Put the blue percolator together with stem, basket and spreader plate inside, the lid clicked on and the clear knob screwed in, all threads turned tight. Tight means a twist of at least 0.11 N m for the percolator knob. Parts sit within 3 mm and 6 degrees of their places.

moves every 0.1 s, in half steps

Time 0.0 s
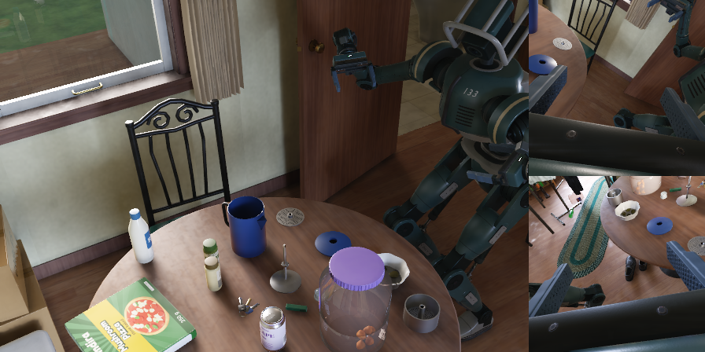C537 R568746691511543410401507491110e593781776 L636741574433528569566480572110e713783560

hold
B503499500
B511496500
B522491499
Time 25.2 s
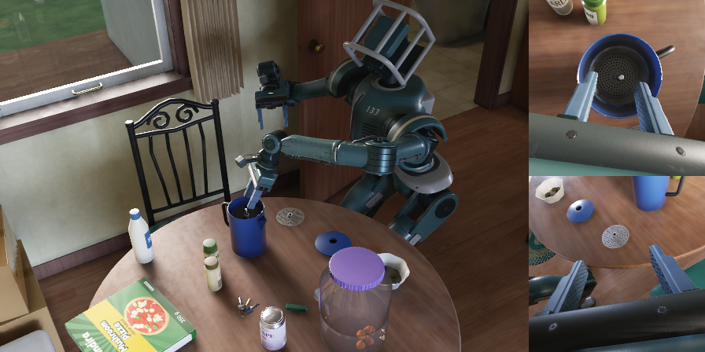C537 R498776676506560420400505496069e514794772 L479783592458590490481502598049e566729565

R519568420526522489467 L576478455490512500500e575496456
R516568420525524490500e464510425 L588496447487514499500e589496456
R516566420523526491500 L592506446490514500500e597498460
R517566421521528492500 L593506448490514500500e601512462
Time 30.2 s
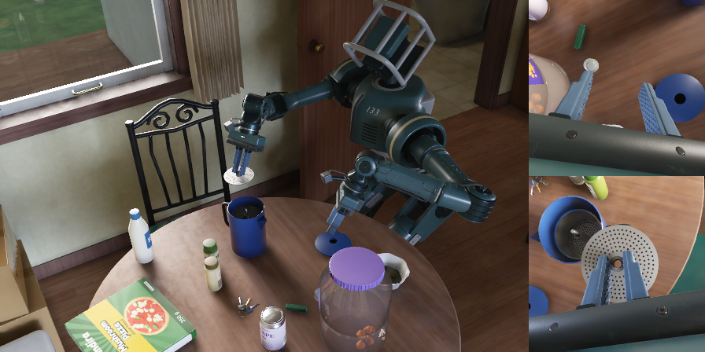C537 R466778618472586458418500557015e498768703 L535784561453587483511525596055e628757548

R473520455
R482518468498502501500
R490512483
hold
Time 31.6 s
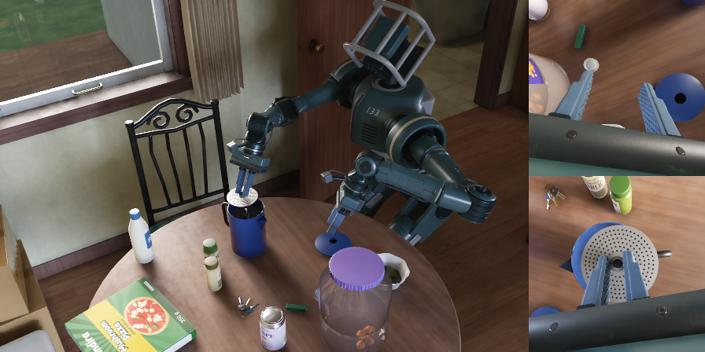C537 R471783597471587459418500558015e507764686 L535784561453587483511525596055e629757548

R515524480
R505530494
R502532499
R500528500
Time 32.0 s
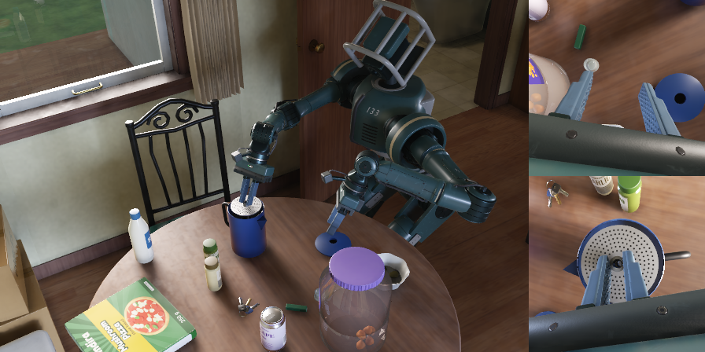C537 R473789595471586459418500558015e508767685 L535784561453587483511525596055e628757548

R498526501
R498526501
R500524500
R500522500
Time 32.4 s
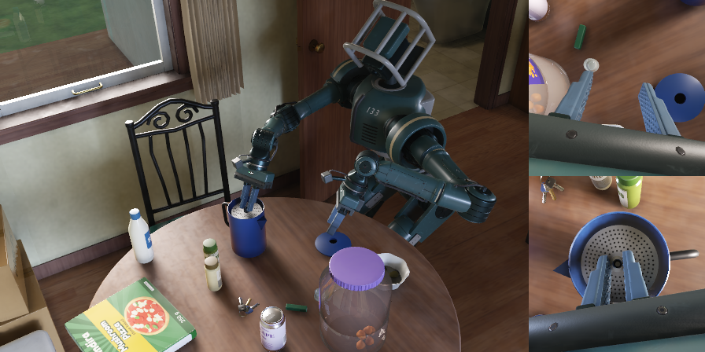C537 R473794595471586459418500558015e508770686 L535784561453587483511525596055e628757548

R500512500
hold
hold
R499500498
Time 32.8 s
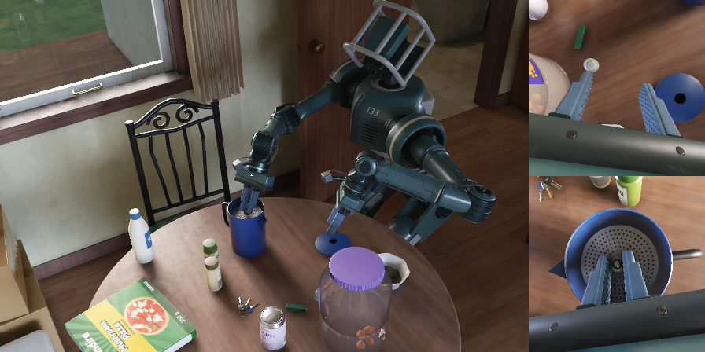C537 R473796595471586459418500558015e508771686 L535784561453587483511525596055e628757548

hold
R499500498
R499502498500500500515
hold
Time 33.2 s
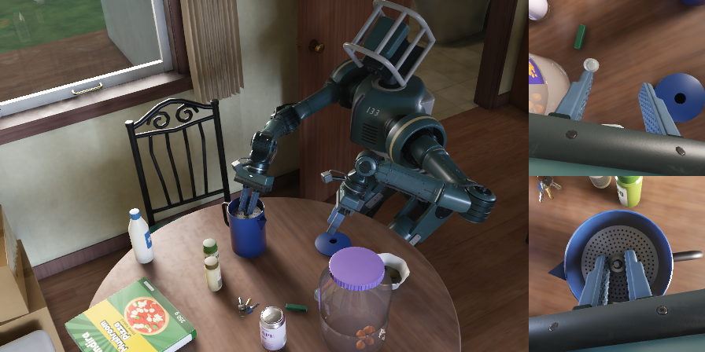C537 R473796594471586459418500558024e508771686 L535784561453587483511525596055e628757548

hold
hold
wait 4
L502502499
hold
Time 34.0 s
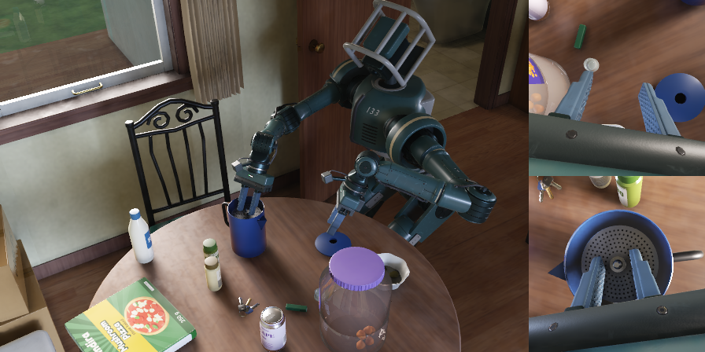C537 R473796594471586459418500558030e508771686 L535785561453587483511525596055e629757548

L502504496499502498500
L502504496
L504506495500502497500
L504506495500502497500
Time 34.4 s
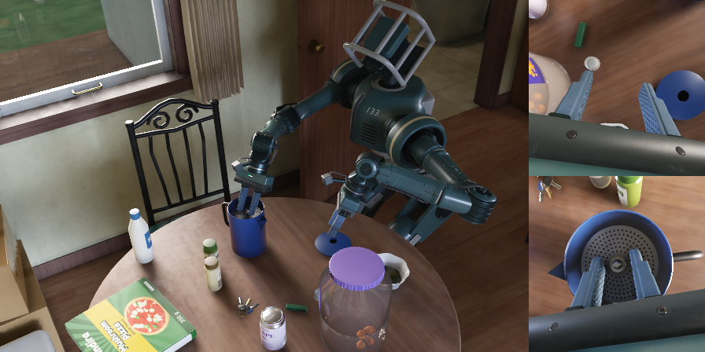C537 R473796594471586459418500558030e508771686 L536786560455587483513525596055e629758548

L504506495500504497500
L505508494500504497500
L505510494499504496500
L504510495499506496500
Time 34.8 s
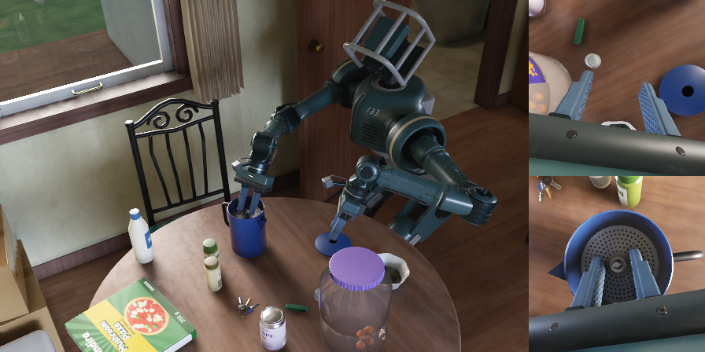C537 R473796594471586459418500558030e508771686 L537787558456589484516525595055e630759548

L504510495499506496500
L504512495500506497500
L502514496500508497500e503504500
L502514499501508494500e500500500
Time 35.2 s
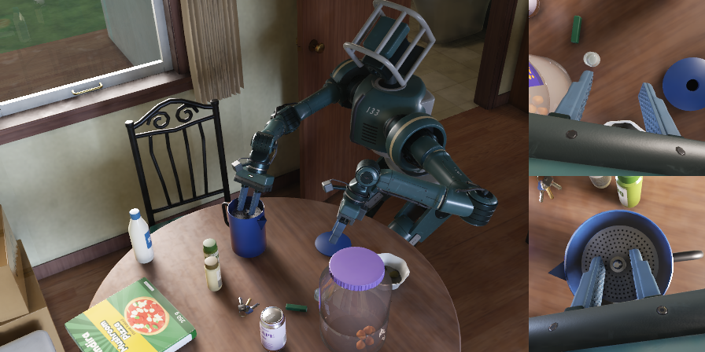C537 R473796594471586459418500558030e508771686 L537790558458590487523524594055e630760548

L502514499501510494500e498498501
L500514500501510494500e500498500
L498514501499512496500e497496500
L497514502499512496500e496494498
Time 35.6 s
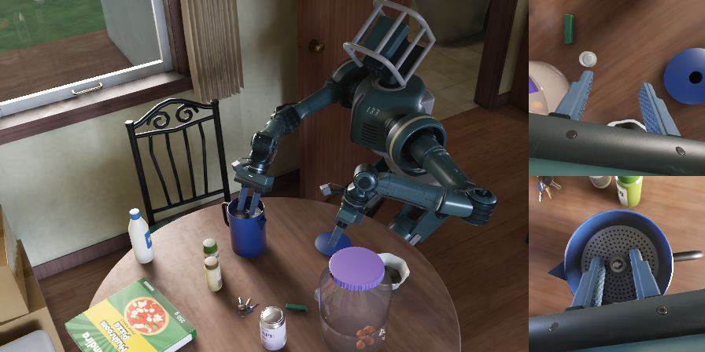C537 R473796594471586459418500558030e508771686 L537793558461591490531523592055e630759548

L496514505501512494500e496492498
L495514506501514494500e492488499
Re502500499 L495514506499516496500e477552495
L493514507499516496500e486498498
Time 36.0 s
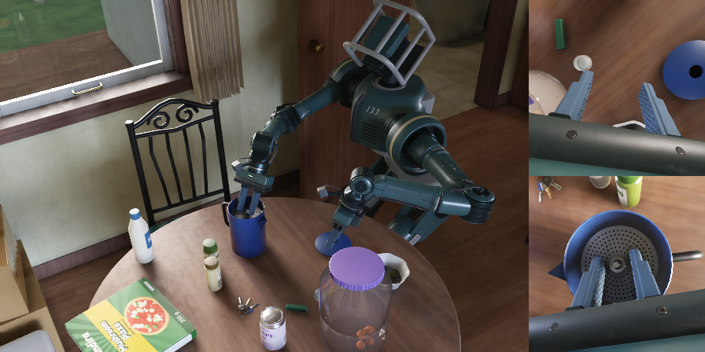C537 R473796594471586459418500558030e508771686 L536796559463593494540522589055e628758548

Re502500499 L491516509498520494500e468562493
Re502500499 L490516510497522492500e465564493
Re502500499 L491512509497518492500e465564493
Re502500499 L491508509497516492500e467564494
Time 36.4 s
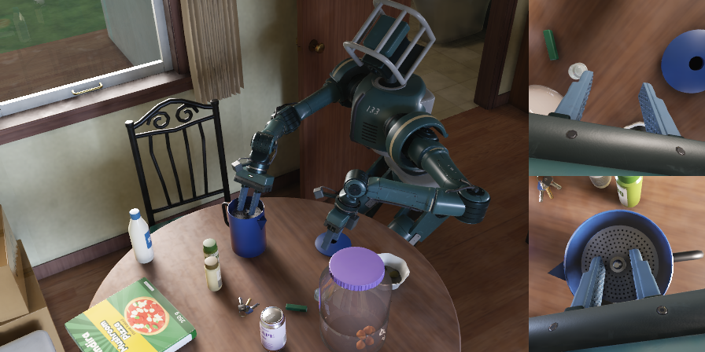C537 R473796594471586459418500558030e508771686 L535798560467594496554522581055e625757547

Re502500499 L493508507497516492500e467566494
Re500500500 L492508506495516493500e467566494
Re500500500 L492506503494516492500e467564494
L494504502494516492500e481476501
